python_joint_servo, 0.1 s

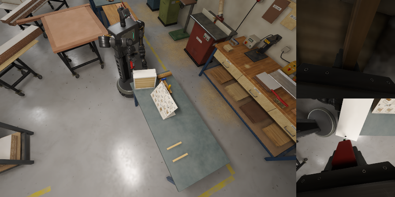R joints 135 30 -119 122 -66 30 -84, 438 -219 464, 0 0 -100, 99 -14 0, 42. L joints 7 -4 -34 76 -4 6 0, 552 -81 140, 79 -61 -1, 61 79 0, 16. Torso joints 872. Base. Camera 1291 -880 1575, -31 36 -88, 71 70 4
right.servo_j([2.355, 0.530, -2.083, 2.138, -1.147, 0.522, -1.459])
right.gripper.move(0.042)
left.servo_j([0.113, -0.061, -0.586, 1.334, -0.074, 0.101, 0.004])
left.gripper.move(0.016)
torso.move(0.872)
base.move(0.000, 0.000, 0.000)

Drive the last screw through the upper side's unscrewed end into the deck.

right.servo_j([2.342, 0.532, -2.086, 2.140, -1.141, 0.507, -1.445])
right.gripper.move(0.032)
left.servo_j([0.113, -0.061, -0.585, 1.337, -0.074, 0.097, 0.004])
left.gripper.move(0.000)
